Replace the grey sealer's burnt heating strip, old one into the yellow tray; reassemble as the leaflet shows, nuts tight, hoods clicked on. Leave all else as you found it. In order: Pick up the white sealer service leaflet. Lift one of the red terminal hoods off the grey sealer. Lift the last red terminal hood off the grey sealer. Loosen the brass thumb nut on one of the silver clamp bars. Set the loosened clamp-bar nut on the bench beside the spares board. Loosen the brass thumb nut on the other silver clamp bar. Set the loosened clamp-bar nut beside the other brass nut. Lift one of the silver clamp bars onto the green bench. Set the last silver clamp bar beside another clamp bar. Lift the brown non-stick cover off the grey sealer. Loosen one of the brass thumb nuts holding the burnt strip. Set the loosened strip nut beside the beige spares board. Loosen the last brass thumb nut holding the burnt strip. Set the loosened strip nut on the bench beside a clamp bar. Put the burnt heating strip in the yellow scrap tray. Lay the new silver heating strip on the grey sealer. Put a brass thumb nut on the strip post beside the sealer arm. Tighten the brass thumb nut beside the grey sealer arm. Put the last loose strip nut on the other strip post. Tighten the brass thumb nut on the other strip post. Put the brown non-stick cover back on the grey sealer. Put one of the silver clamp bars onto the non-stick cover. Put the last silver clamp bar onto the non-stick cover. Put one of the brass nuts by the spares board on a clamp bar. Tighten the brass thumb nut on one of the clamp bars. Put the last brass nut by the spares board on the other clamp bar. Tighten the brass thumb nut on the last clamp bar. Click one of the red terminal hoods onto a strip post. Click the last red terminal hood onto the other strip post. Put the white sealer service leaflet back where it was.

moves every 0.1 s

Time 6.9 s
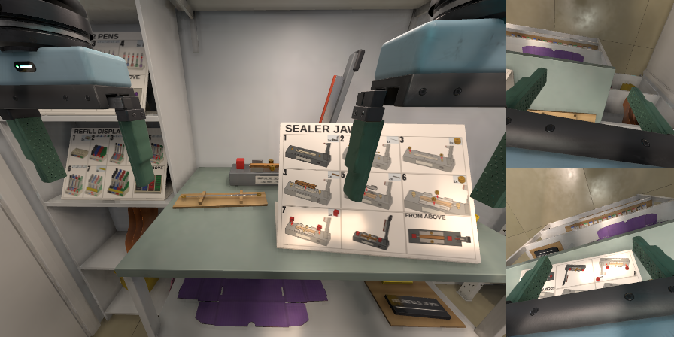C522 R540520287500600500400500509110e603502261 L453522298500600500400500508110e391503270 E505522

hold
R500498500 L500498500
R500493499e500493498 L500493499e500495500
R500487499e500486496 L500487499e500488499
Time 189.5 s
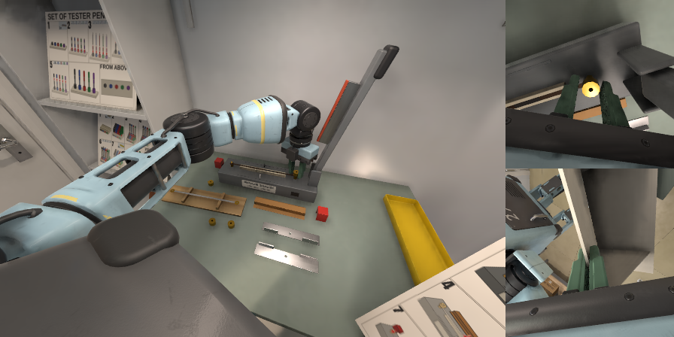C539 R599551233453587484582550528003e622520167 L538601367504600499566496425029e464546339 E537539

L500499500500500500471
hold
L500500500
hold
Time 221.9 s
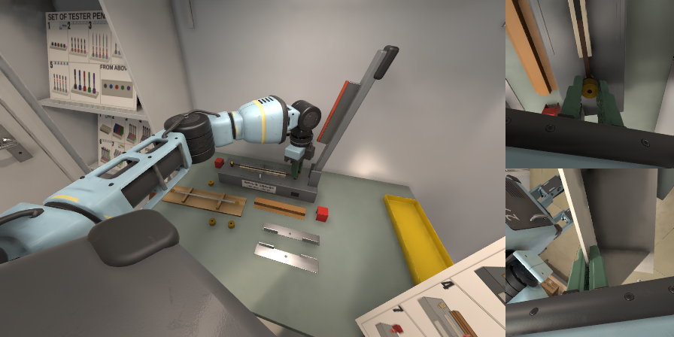C539 R599551233453587484582550528003e622520167 L538601367504600499554499584019e465546339 E537539

L499499500497445501500e499498500
L500500500497449501500
L500500500498457501500
L500499500498471500500
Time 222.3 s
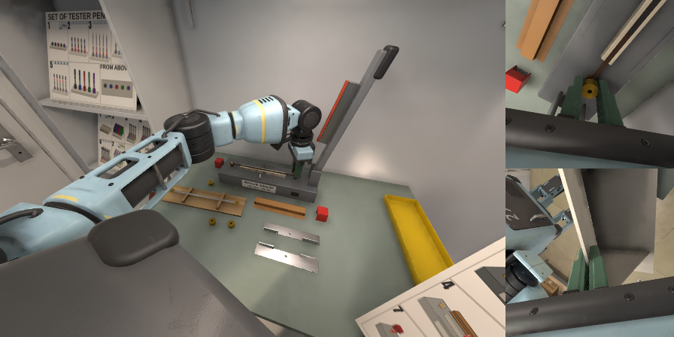C539 R599551233453587484582550528003e622520167 L538600367504600499487501599019e465546339 E537539

L500498500499486500500
hold
hold
hold
L499497500
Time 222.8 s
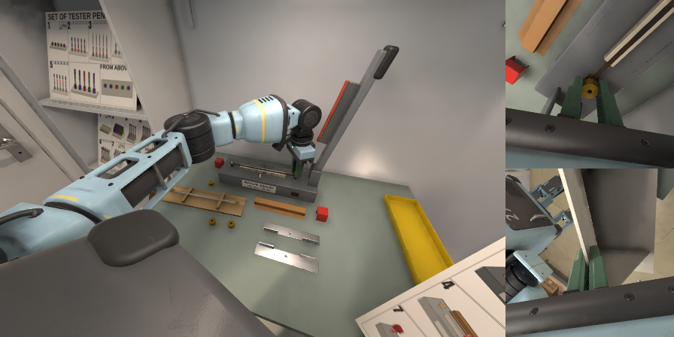C539 R599551233453587484582550528003e622520167 L538600367504600499480502598019e465546339 E537539

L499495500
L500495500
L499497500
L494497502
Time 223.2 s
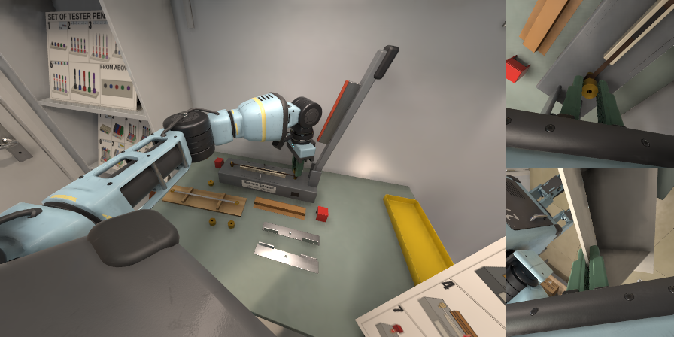C539 R599551233453587484582550528003e622520167 L538598367504600499480502598019e464545339 E537539

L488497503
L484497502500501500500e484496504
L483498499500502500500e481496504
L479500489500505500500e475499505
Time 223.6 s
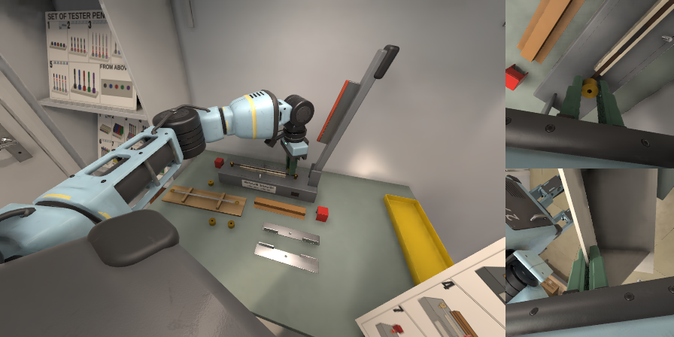C539 R599551233453587484582550528003e622520167 L532597368504600499482501598020e458544340 E537539

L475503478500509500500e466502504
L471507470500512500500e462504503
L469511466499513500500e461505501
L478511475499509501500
